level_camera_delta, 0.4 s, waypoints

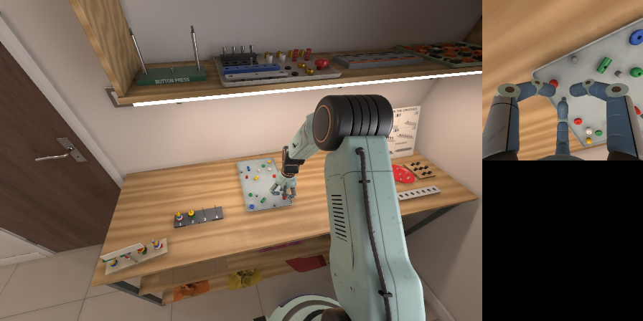R 195 715 489, -1 100 0, -71 -1 71, 25, tips 0 -20 133, 18 10 132, -18 10 133. Base. Camera 774, 0 71 71, 100 0 0

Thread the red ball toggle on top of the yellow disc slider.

R522502505500502499501t500500500i500500500m500500500 B500500500
